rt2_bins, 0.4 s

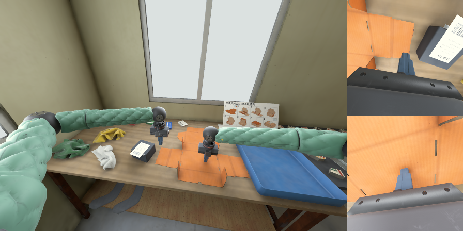R 710 -35 16, 0 0 -100, 8 -100 0, 0. L 683 259 115, 0 0 -100, 0 100 0, 0. Base. Camera 152 26 628, 85 23 -48, 26 -96 0

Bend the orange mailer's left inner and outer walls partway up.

0 104 126 127 128 127 128 254 103 153 122 128 129 123 254 128 128 128
